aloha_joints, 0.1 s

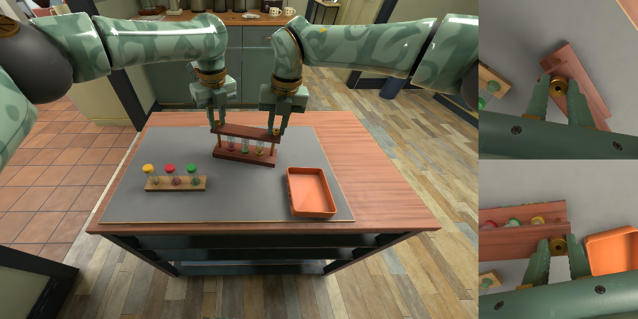R joints 121 11 -110 68 -98 97 -156, 610 -67 917, 0 0 -100, -2 -100 0, 22. L joints 120 13 -111 62 142 -99 110, 636 107 916, 0 0 -100, 58 -82 0, 22. Torso joints 203. Camera 207 6 1234, 67 5 -74, 8 -100 0
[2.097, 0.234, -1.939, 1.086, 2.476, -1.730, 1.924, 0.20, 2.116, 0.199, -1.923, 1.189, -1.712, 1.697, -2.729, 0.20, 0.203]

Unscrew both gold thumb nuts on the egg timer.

[2.120, 0.238, -1.967, 1.105, 2.486, -1.704, 2.064, 0.15, 2.124, 0.196, -1.926, 1.189, -1.704, 1.698, -2.877, 0.15, 0.203]
